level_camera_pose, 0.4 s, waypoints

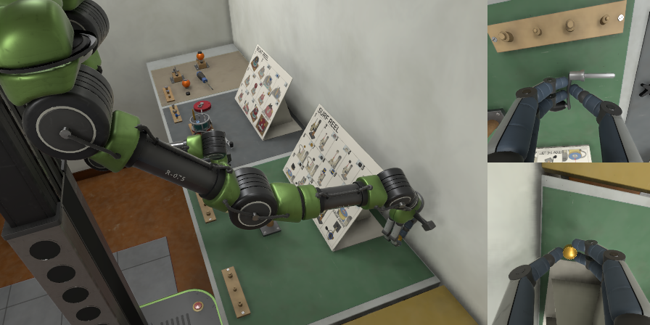R 343 842 672, 0 100 0, -84 0 -54, 12, tips 0 -16 145, 12 13 147, -12 14 147. L -165 889 1001, 1 100 0, -8 1 100, 0, tips 0 9 145, 12 -9 146, -12 -8 147. Base. Camera 1725, -6 62 78, 99 10 0
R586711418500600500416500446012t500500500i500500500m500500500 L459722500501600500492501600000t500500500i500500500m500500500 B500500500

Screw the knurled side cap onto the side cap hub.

R586699418500600500417500445000t500508497i500494498m500494498 L459722500501600499492501600000t500492497i500507497m500507497
